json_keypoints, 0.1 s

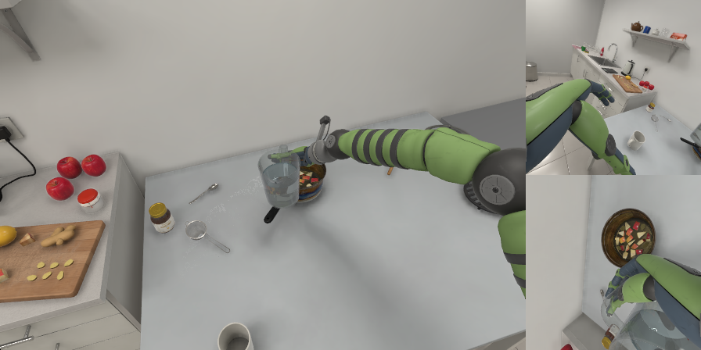R 694 -807 1010, 98 -4 -20, -19 -47 -86, 13, tips 8 28 146, 23 53 143, 8 60 145. L 484 -14 1168, 24 -75 -62, -97 -22 -12, 118, tips 15 27 141, 23 -110 144, 6 -110 144. Camera 483 -105 1636, 25 -68 -69, -96 -26 -9
{"right": {"points": [576.3, -802.3, 1033.2, 697.0, -799.5, 1023.7, 690.7, -814.8, 995.5], "thumb": [8.3, 28.3, 146.1], "index": [22.8, 52.5, 142.5], "middle": [8.3, 59.5, 144.8]}, "left": {"points": [455.1, 75.7, 1242.0, 417.2, -28.8, 1159.6, 551.1, 0.9, 1175.9], "thumb": [15.1, 27.5, 140.9], "index": [23.2, -110.2, 143.8], "middle": [6.1, -110.3, 143.7]}}

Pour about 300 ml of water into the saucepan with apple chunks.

{"right": {"points": [539.0, -835.5, 1036.5, 657.0, -853.1, 1020.1, 651.7, -861.5, 1002.8], "thumb": [15.2, 31.8, 146.5], "index": [22.8, 51.6, 142.5], "middle": [6.4, 53.6, 142.9]}, "left": {"points": [455.0, 76.2, 1242.0, 417.2, -28.5, 1159.6, 551.0, 1.3, 1176.1]}}
